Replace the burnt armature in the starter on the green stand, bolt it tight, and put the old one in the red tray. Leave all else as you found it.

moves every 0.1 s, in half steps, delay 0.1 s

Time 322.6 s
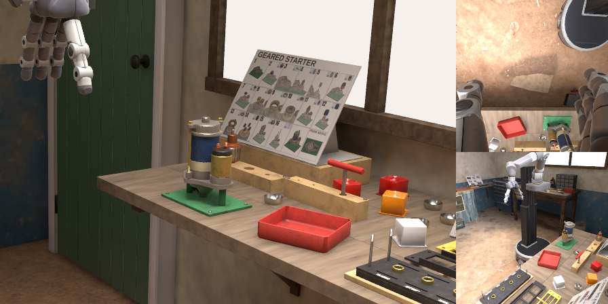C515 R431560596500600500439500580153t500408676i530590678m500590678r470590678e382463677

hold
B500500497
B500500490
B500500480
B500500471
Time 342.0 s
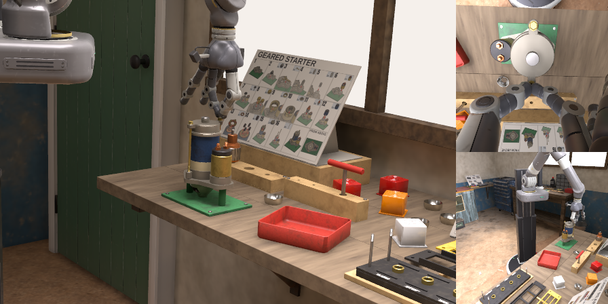C515 R504595723500600501445500584000t500489676i530615666m500507678r470609669e471451668

R503500500502608501500t500501499i500500499m500496498r500498501
R501500498499608502500i500503497m500496498r500502498
R500500500499606502500i500504497m500496498r500504497
R502500501500608500500i500506495r500504497
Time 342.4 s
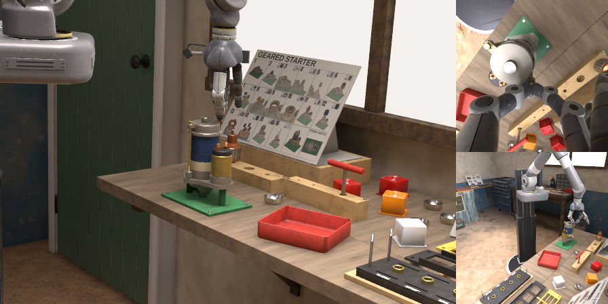C515 R505596722500600500526500597000t500488676i530609670m500507678r470606671e466449674

R501500498500608500500t500502499i500507495r500503498
R501500498502606501500m500497498
R501500498502606501500i500505496r500502499
R500500497500606500500
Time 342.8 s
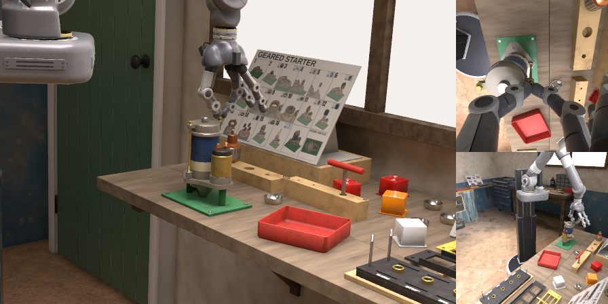C515 R505596722500600501589500545000t500488675i530615666m500508678r470609668e460449680

R500500497500606500500
R500500497500608500500
R500500497499608502500
R498500499500606500500t500501499
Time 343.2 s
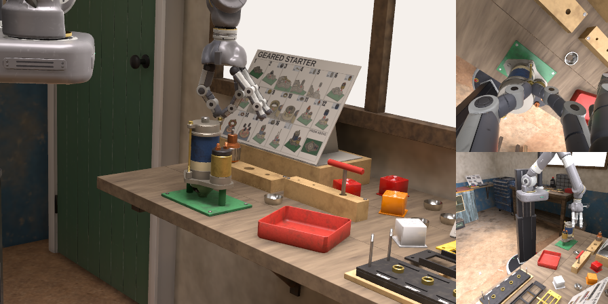C515 R505596722500600501593500464000t500488675i530612667m500508678r470610668e454449686

R498500499500606500500
R497500497500608500500
R498500499500608500500
R498500499500606500500
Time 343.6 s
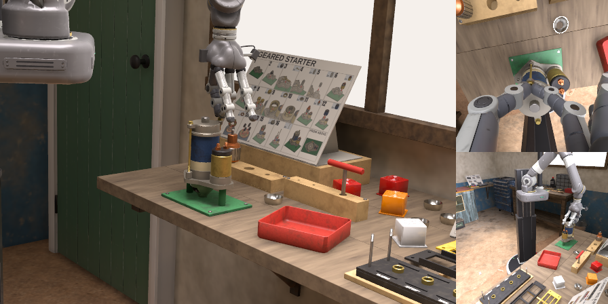C515 R505595722500600501525501403000t500487675i530612667m500508677r470610668e446451695

R497500500500606500500e461518540
R497500500500608500500
R499502502500600500500
R500510500500560500500
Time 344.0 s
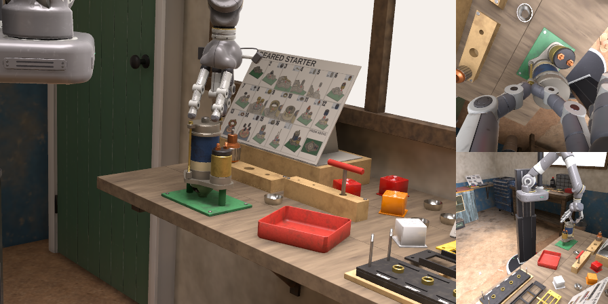C515 R504595722500600501455501411000t500487675i530612667m500508677r470610668e440454702

R501516498500512500500
R501512498500454500500
R501508498498410499500t500504499i500505496m500493498r500502499
R503508500500392500500i500506495
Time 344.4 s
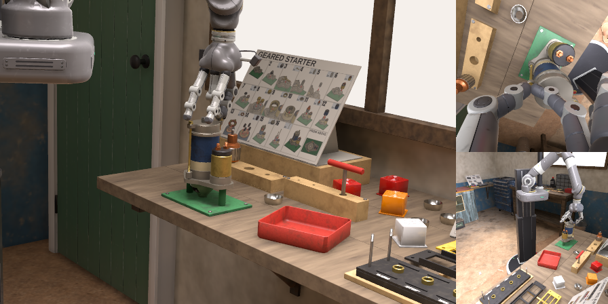C515 R504597722500600501461501408000t500487675i530612667m500507677r470611668e439456704

R500508500500388500500t500505499m500492498r500502498
R500506500500388500500r500501499
R500508500498388499500t500504499m500493498
R499508502498388499500t500505499m500492498r500502499
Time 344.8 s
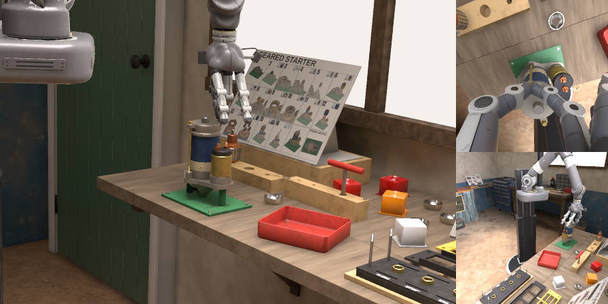C515 R505597722500600501542501409000t500488675i530613667m500506677r470613666e447452696

R500508500500390500500
R500508500499390502500
R500508500499388502500
R498508499500388500500
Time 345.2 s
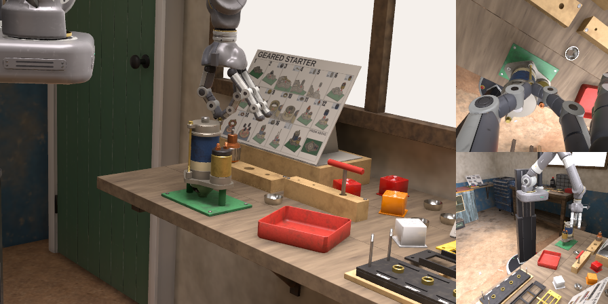C515 R505597722500600501596500471000t500488675i530613667m500506678r470615665e453450689

R498508499500390500500
R498510499498390499500
R498510499498388499500
R498508499500388500500
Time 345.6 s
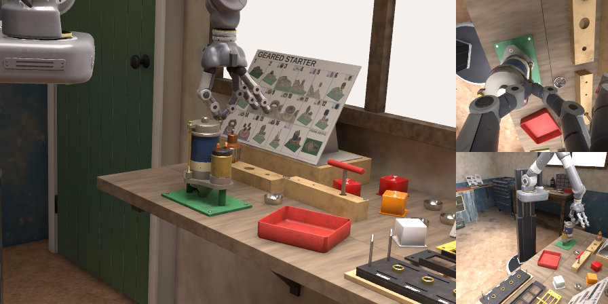C515 R505597723501600501580499560000t500488675i530613667m500507678r470615665e461449680

R500510497500390500500
R500510497500390500500
R500508497498390499500
R500510497498390499500
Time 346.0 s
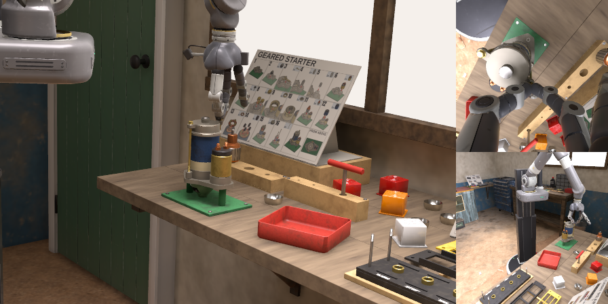C515 R504597723501600501509499600000t500489675i530613667m500507678r470614665e467450673

R500510497500388500500
R500508497500388500500
R500508497498390499500
R501510496498390499500
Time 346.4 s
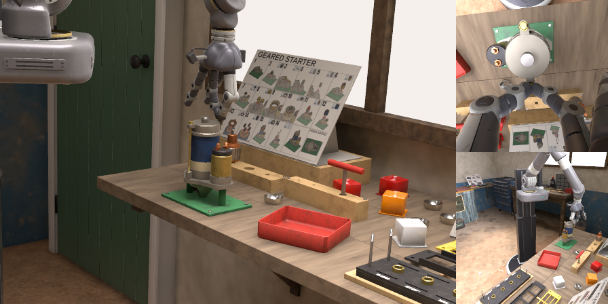C515 R504596723500600501440499580000t500489675i530613667m500507678r470614665e471451668

R501510496500390500500m500491496
R503508497500390500500
R503508497500390500500
R503508497498392499500
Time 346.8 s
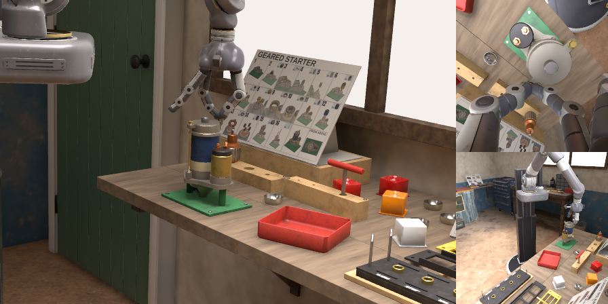C515 R504596722500600501400500498000t500489675i530613667m500507678r470614665e478455660

R503508497498398499500
R501508498500434500500
hold
R501508498500494500500
